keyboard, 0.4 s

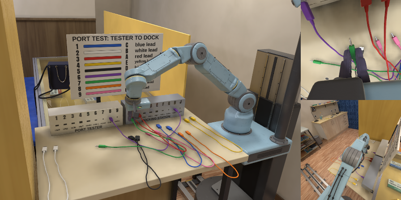R -63 513 1043, -9 98 18, 91 1 41, 9. Base. Camera 599, 2 38 93, 100 -5 0

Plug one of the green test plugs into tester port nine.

> a47 f23 w31 e1 x9
